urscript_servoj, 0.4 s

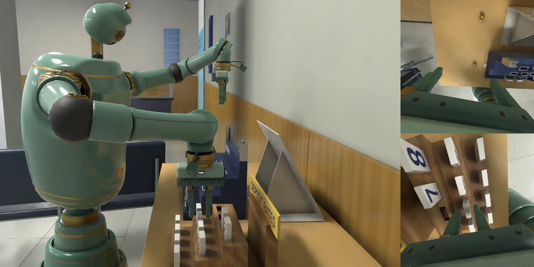R joints 90 62 -91 107 -127 98 -84, 471 -317 100, 0 1 -100, -98 -18 0, 30. L joints 115 61 -83 98 155 -141 94, 477 352 323, 0 0 -100, 0 -100 0, 110. Torso joints 282. Base. Camera 580 -1152 441, -13 98 -17, 99 13 1
servoj([1.5728, 1.0765, -1.5907, 1.8681, -2.2161, 1.7152, -1.4720]) # right
rq_move(186) # right
servoj([2.0073, 1.0663, -1.4426, 1.7121, 2.7112, -2.4577, 1.6396]) # left
rq_move(0) # left
set_torso([0.282])
set_base([0.000, 0.000, 0.0000])

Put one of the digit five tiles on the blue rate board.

servoj([1.5328, 1.0675, -1.5964, 1.8530, -2.2318, 1.6697, -1.4518]) # right
servoj([2.0073, 1.0658, -1.4430, 1.7113, 2.7112, -2.4581, 1.6394]) # left
set_base([0.000, 0.000, -0.0003])
